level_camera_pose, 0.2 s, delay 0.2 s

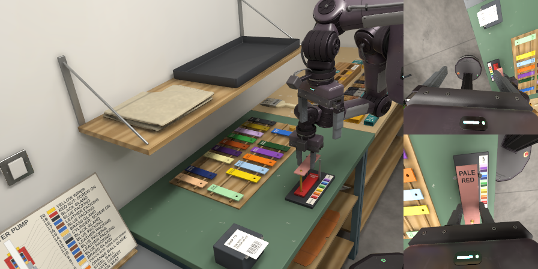R 288 784 1158, 0 100 0, 79 0 -62, 39. L 245 463 850, 0 100 0, -45 0 89, 110. Base. Camera 909, -6 47 88, 99 13 0
R572696540500600500579500438039 L561616463500600500455500589110 B500500500

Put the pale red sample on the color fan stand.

R572698539500600500579500438001
